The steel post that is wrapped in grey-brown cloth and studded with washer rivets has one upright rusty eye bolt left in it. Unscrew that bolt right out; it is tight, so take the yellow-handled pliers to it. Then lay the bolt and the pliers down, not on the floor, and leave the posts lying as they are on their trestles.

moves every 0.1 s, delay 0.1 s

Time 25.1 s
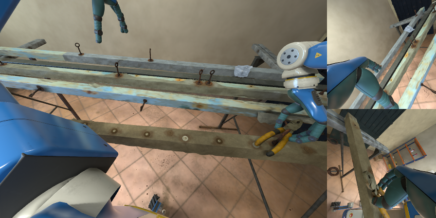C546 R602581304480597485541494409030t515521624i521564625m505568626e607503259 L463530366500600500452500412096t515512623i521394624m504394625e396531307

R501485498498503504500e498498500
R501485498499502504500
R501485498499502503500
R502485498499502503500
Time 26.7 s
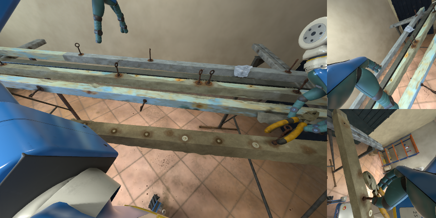C546 R603567304471594483535494407030t514521624i521564625m505568626e606500257 L463530366500600500452500412096t515512623i521394624m504394625e396531307

R471494503498476501500e479491510
R465500504498471501500e479494512
R464501504498471501500
R465500503498471502500
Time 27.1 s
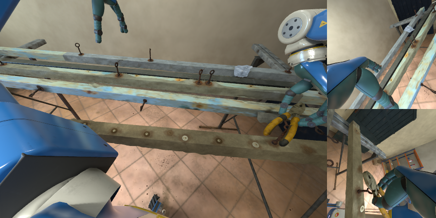C546 R593564305476593473560492421030t514521624i521564625m505568626e598495260 L463530366500600500452500412096t515512623i521394624m504394625e396531307

R466500503498471502500e474491509
R466501502499471502500e468487508
R465503502499472501500e470490508
R468508502499474501500e478497509
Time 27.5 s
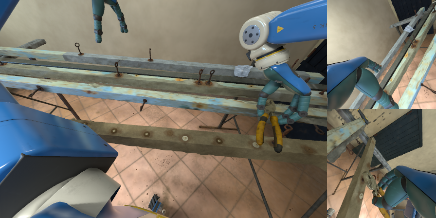C546 R579565307488592463587492451030t514521624i521564625m505568626e587491263 L463530366500600500452500412096t515512623i521394624m504394625e396531307

R473516502498477502500e484503511
R483522501499485502500
R492526499499492501500
R498528499
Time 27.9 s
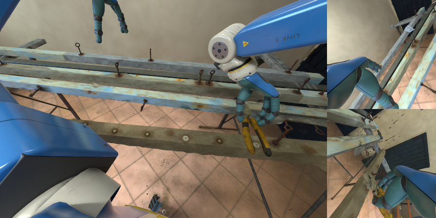C546 R570570308498591459598493479030t514521624i521564625m505568626e581491267 L463530366500600500452500412096t515512623i521394624m504394625e397531307

R500528498
R501524498
R500520498
R500513498
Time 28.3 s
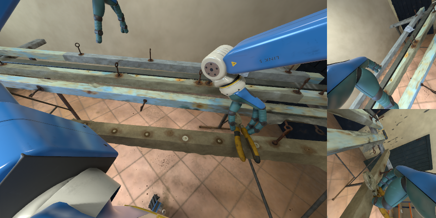C546 R568581308500591458598493483030t514521624i521564625m505568626e581496271 L463530366500600500452500412096t515512623i521394624m504394625e396531307

R500508498
R501505498
R501505498
hold
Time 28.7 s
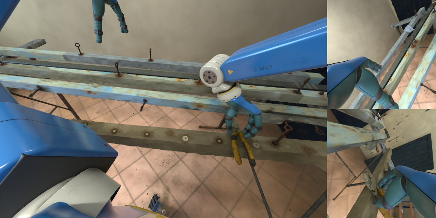C546 R568587308499591459598493483030t514521624i521564625m505568626e581499273 L463530366500600500452500412096t515512623i521394624m504394625e397531307

R500500499
hold
hold
R500500498t500514497i500491498m500496499
Rt501500500i500499500m500499500
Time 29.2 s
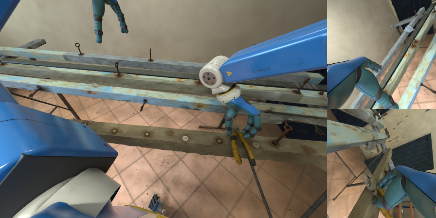C546 R568588308500591458598493483030t514521624i521564625m505568626e581500274 L463530366500600500452500412096t515512623i521394624m504394625e397531307

Rt500498500i500502500m500502500
Rt500496500i500504500m500504500
Rt500491500i500514500m500510500
Rt501477500i500524500m500525499
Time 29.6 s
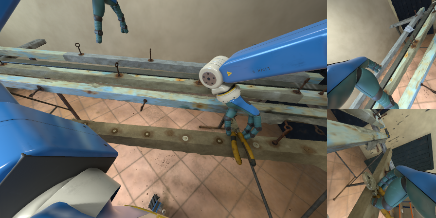C546 R568588308500591458598493483036t513518624i521568626m504571626e581500274 L463530366500600500452500412096t515512623i521394624m504394625e397531307

Rt502474499i500530498m500521499
Rt504476498i500517499
Rt504485497i500505499m500504500
Rt504492498i500497500
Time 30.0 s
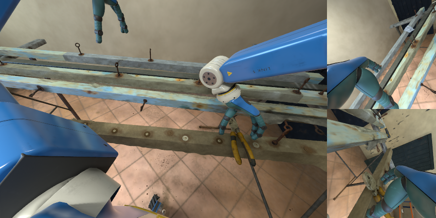C546 R568588308499591458598493483087t514493623i521596625m504593625e581500274 L463530366500600500452500412096t515512623i521394624m504394625e397531307

Rt503498499
Rt502502500m500499500
Rt502504501
Rt502506502i500500501
Rt502507502
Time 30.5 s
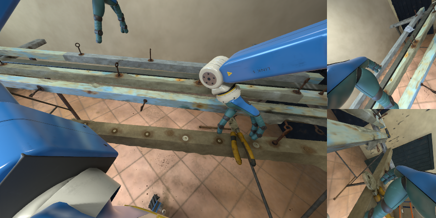C546 R568588308499591458598493483087t516490622i521593625m504592625e581500274 L463530366500600500452500412096t515512623i521394624m504394625e397531307

Rt501508502
R502499498t501508501
R502498498t501508501
R502494498t501508501
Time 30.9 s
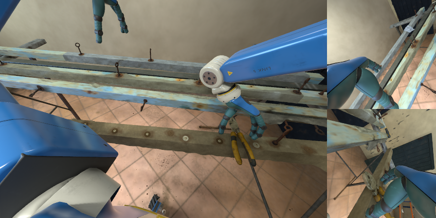C546 R568588308499591459598493483083t516495624i521593626m504592625e582500274 L463530366500600500452500412096t515512623i521394624m504394625e397531307

R501489498
R500484497500499499500t500503500e495491495
R499483494500498500500t499500500
R498485488498497500500
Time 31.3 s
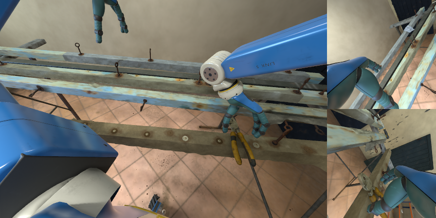C546 R568584308500591458598493484075t516503624i521593626m504592625e581497272 L463530366500600500452500412096t515512623i521394624m504394625e396530307

R497492481496495501500
R497497476495493501500
R496500474495492502500
R496500473495493502500
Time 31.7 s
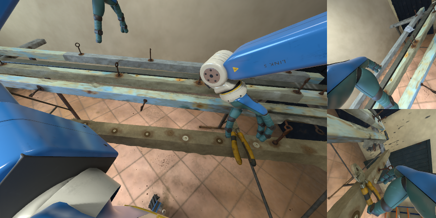C546 R567581301502589454599493492076t516501624i521593626m504592625e582494269 L463530366500600500452500412096t515512623i521394624m504394625e397530307

R496501473495493501500
R496502476495493501500e498495496
R496504481496494501500
R498504487
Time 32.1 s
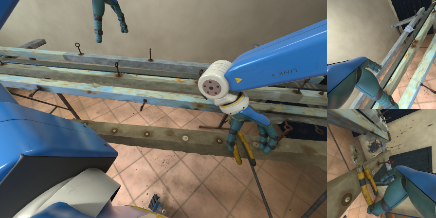C546 R565582291506586448600495502076t516501624i521593626m504592625e583491267 L463530366500600500452500412096t515512623i521394624m504394625e397530307

hold
hold
hold
hold
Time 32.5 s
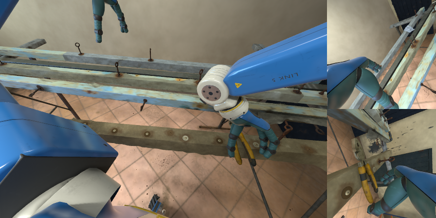C546 R565583289506585447600495504076t516501624i521593626m504592625e582491266 L463530366500600500452500412096t515512623i521394624m504394625e397530307

R500503498
R499507498500499500500
R500510499
R500509499
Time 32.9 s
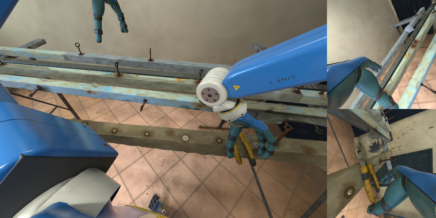C546 R565585289506585447600495504076t516501624i521593626m504592625e582492267 L463530366500600500452500412096t515512623i521394624m504394625e397530307

R500508499
R500506498
R501504498
R501503498
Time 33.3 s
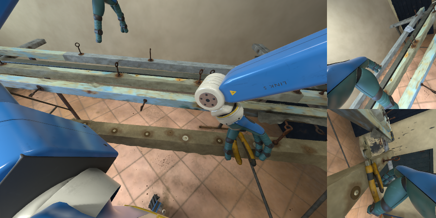C546 R565589289507585447600495505076t516501624i521593626m504592625e582494269 L463530366500600500452500412096t515512623i521394624m504394625e397530307

hold
hold
R500499499
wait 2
Rt499505500i500497500m500495500
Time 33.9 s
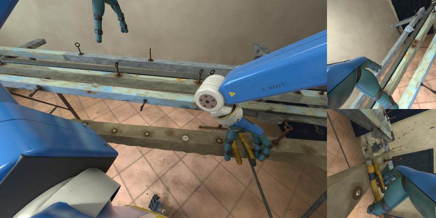C546 R565590289507585447600495505076t516501624i521593626m504592625e582495270 L463530366500600500452500412096t515512623i521394624m504394625e397530307

hold
Ri500497500m500495500
Rt500504500i500497500m500495500
Rt500504500i500497500m500495500
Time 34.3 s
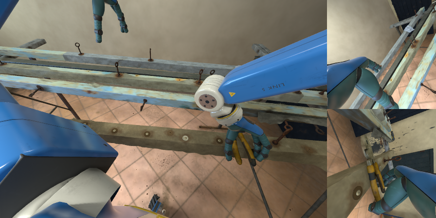C546 R565590289507585447600495505067t515506624i521590626m504587625e582495270 L463530366500600500452500412096t515512623i521394624m504394625e397530307

Rt500504500i500497500m500495500
Rt500504500i501497500m500495500
Rt500504500i501497500m500495500
Rt500504500i500496500m500495500
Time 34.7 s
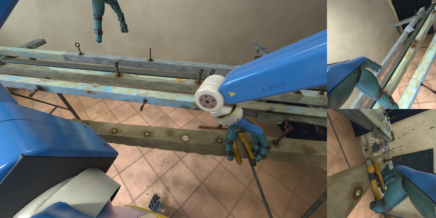C546 R565590289507585447600495505058t515510624i521586626m504581625e582495270 L463530366500600500452500412096t515512623i521394624m504394625e397530307

Rt500504500i500496500m500501500
Rt500504500i500496500
Rt500499500i500496500
Ri500496500
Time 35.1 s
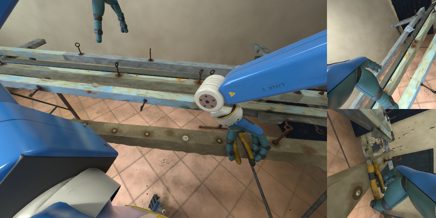C546 R565590289507585447600495505052t515514625i521582626m504581625e582495270 L463530366500600500452500412096t515512623i521394624m504394625e397530307

Rt501509499i500495499m500496499
Rt501521497i499489499m500492499
Rt502529494i499484497m500490498
Ri499483497
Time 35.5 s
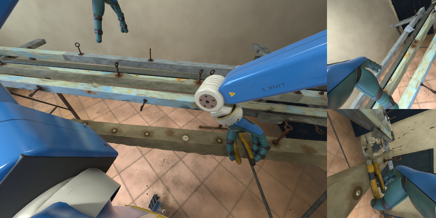C546 R565590289507585447600495504048t515516624i521580625m504579625e582495270 L463530366500600500452500412096t515512623i521394624m504394625e397530307

Rt502527493i500480496m500489498
hold
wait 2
R500496498
R500494498
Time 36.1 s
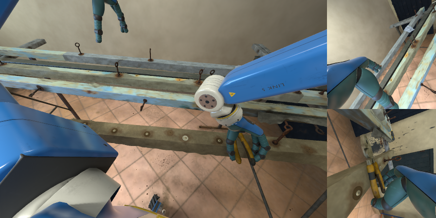C546 R565590289507585447600495504046t515517624i522578625m504578625e582495270 L463530366500600500452500412096t515512623i521394624m504394625e397530307

R500492498503500500500
R500491498505500500500
R501490497507500499500
R501489497508500499500
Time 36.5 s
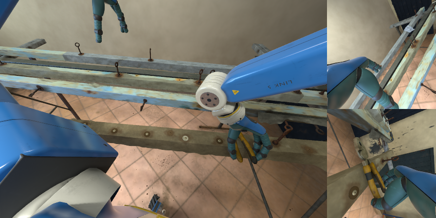C546 R565587289507587451600495504046t515517624i522578625m504578625e582493268 L463530366500600500452500412096t515512623i521394624m504394625e397530307

R500488497509500499500
R500489498508500500500
R500492498506500500500
Rt502523494i499482496m500491498
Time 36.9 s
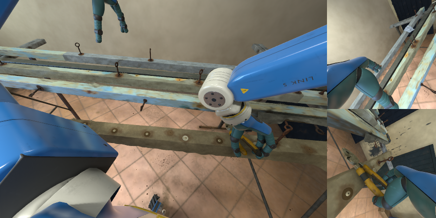C546 R565584289507591460600494504027t516529622i522571624m504571623e583488264 L463530366500600500452500412096t515512623i521394624m504394625e397530307

Rt501515497i499483497m500494500
hold
Rt502515497i498481496m500497500
hold
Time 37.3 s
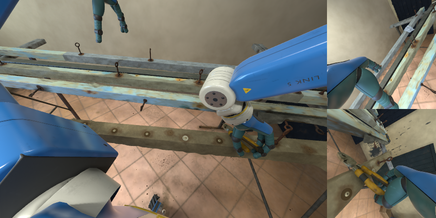C546 R565583289507592461600493504023t514530622i522572624m504565623e583488263 L463530366500600500452500412096t515512623i521394624m504394625e397530307

R500499498501500499500
R500502496506500499500t503518495
R500506494511499498500
R500509493515499497500e491492496
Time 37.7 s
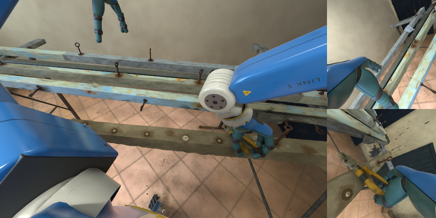C546 R565584289508593464600492503024t514529622i521572624m504564623e583487263 L463530366500600500452500412096t515512623i521394624m504394625e397530307

R500511494517500496500e487492498
R500512495519501496500e485494500
R500512496519501497500e485496502
R500511497516500497500
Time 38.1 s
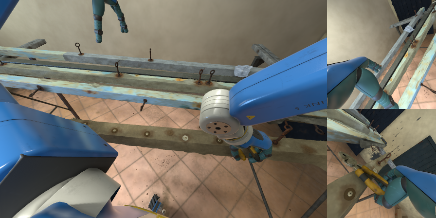C546 R565590288514598489599486501023t514530622i520572624m504564623e579484262 L463530366500600500452500412096t515512623i521394624m504394625e397530307

R500510497514500497500
R500508497512501497500
R500505498509501498500
R500502498505500499500
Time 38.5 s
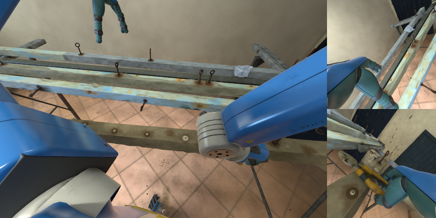C546 R565594288517598506598483498023t514530622i520572624m504564623e573484263 L463530366500600500452500412096t515512623i521394624m504394625e397531307

R500500499502500500500
Rt504516496i500482496m500498499
hold
hold
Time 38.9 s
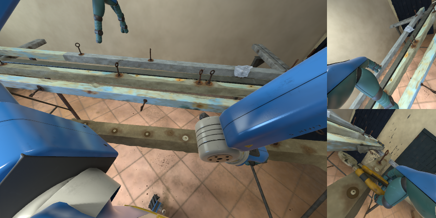C546 R564595289518598511598482497023t515530622i521572624m504564623e571484264 L463530366500600500452500412096t515512623i521394624m504394625e397531307

Rt501509498i499491498m500499499
Rt499500500i499500500m500500501
Rt499498500i499502500m500503500
Rt500496500i500503500m500505500
Rt500489501i500510501m500511501
Rt501475501i500522500m500522502
